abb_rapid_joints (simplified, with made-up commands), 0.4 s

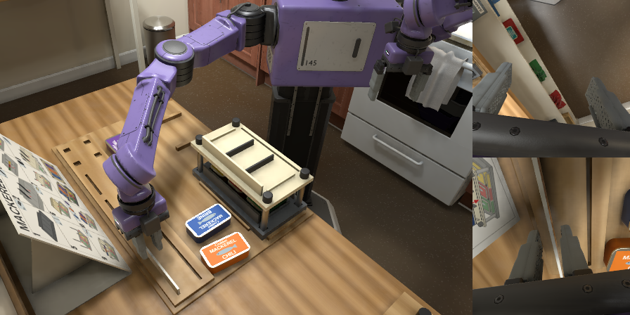R joints 91 46 80 42 -50 -94 -15, 643 -475 63, 10 7 -99, -61 79 0, 26. L joints 142 40 69 123 100 100 -138, 346 96 258, 0 0 -100, 0 100 0, 94. Torso joints 750. Base. Camera 1132 -341 757, -74 6 -67, 4 100 4
T_ROB_R: MoveAbsJ [90.6,46.0,79.8,42.0,-49.7,-93.8,-14.7], v10, fine, tool0;
T_ROB_R: g_MoveTo 25.8;
T_ROB_L: MoveAbsJ [142.2,39.6,68.6,122.9,99.9,99.7,-137.7], v10, fine, tool0;
T_ROB_L: g_MoveTo 94.0;
Set_torso [749.8];
Set_base [0.0,0.0,0.0];

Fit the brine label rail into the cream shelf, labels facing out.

T_ROB_R: MoveAbsJ [87.1,45.3,81.5,40.6,-51.5,-90.9,-17.1], v80, fine, tool0;
T_ROB_L: MoveAbsJ [142.5,39.6,68.8,122.7,100.0,100.0,-137.9], v10, fine, tool0;
Set_torso [747.5];
